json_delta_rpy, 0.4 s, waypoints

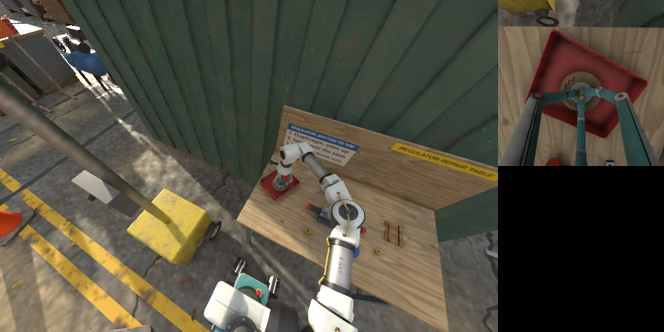R 662 67 35, 0 0 -100, 85 -53 0, 8, tips 0 -10 198, 9 6 199, -9 5 199. Base. Camera 118 27 947, 52 24 -82, 42 -91 0

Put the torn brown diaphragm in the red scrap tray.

{"arm": {"position": {"x": -0.3, "y": 0.1, "z": -12.1}, "rotation": {"roll": 0.0, "pitch": -0.1, "yaw": 0.0}, "grip": 0.09, "thumb": {"thumb_x": 0.0, "thumb_y": 18.2, "thumb_z": -6.9}, "index": {"index_x": -25.0, "index_y": -15.8, "index_z": -12.9}, "middle": {"middle_x": 24.0, "middle_y": -12.0, "middle_z": -11.0}}, "base": {"forward": 0.1, "left": 0.1, "turn_left": 0.0}}
